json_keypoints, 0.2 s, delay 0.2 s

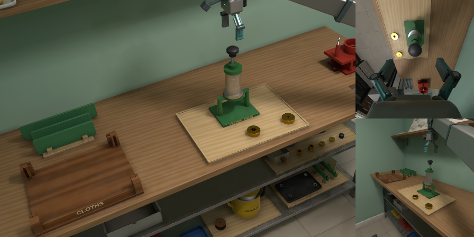R 797 -464 362, 0 0 -100, -7 -100 0, 96. Camera 1422 634 1035, -26 -73 -63, -91 41 -10
{"arm": {"points": [797.1, -463.6, 481.6, 800.9, -405.8, 361.6, 793.1, -521.4, 361.6]}}

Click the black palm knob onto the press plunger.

{"arm": {"points": [797.3, -463.7, 500.6, 800.9, -405.8, 380.7, 793.1, -521.4, 380.6]}}
